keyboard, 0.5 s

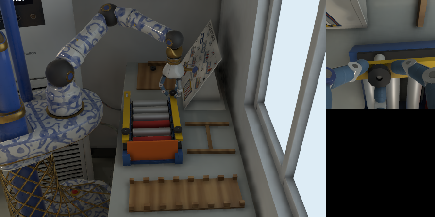R 48 956 1502, 0 100 0, -51 0 -86, 36, tips 0 -27 147, 21 12 146, -23 13 147. Base. Camera 1071, 0 57 82, 100 0 0

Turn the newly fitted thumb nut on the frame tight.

> d1 r1 q56 thumb 0 1 -1 index -3 -2 -1 middle 3 -2 -2 B 1 0 0.0
